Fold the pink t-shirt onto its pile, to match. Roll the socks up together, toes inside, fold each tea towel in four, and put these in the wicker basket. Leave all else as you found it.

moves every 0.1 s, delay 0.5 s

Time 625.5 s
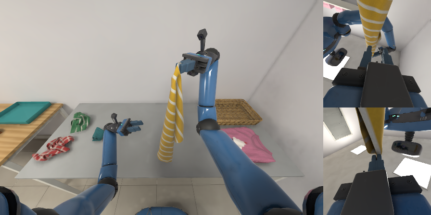C542 R512534335431492428573500431002e552602328 L474618348588460477525500597030e437650282 E500542

L527498506499507498500
L527499505499506498500
L527499504499506498500
L524499503499505498500
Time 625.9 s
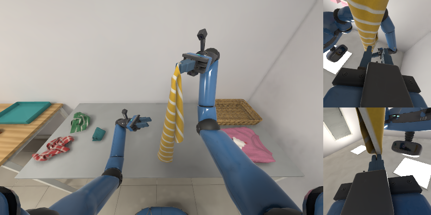C542 R512534335431492428573500431002e552602328 L484617352584455469535500594030e441646290 E500542

L520499501499504499500
L515499500499503499500
L510499500500502499500
L505500500500501500500
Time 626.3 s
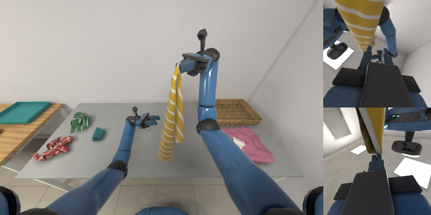C542 R512534335431492428573500431002e552602328 L498616354578451460546500589030e447641297 E500542

hold
hold
L499498498500499500494
L499496497500498501500
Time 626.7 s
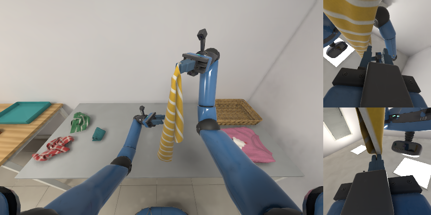C542 R512534335431492428573500431002e552602328 L503616354575450457549500587030e450639300 E500542

L499494496500497502500
L499491494501495502500
L499489492501494502500
L500488491501493502500
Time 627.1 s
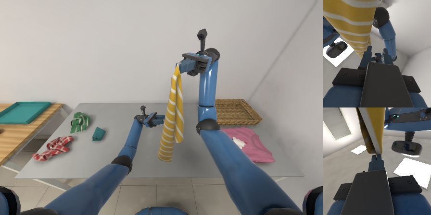C542 R512534335431492428573500431002e552602328 L504616354576450458549500587030e451639300 E500542

L500487491501492503500
L500487491501491503500
L501488491502490503500
L502489491502491503500
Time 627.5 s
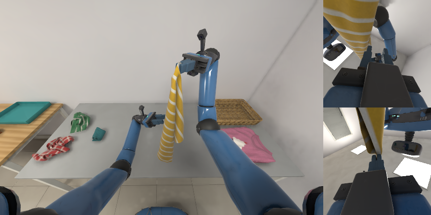C542 R512534335431492428573500431002e552602328 L503612352580453463543500590024e449643294 E500542

L506490492501495502500
L510492492
L512495494
L511496496
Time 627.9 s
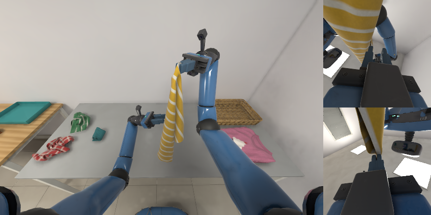C542 R512534335431492428573500431002e552602328 L504606348587458474528500596024e447648286 E500542

L508497497
L505498498
hold
L501500499
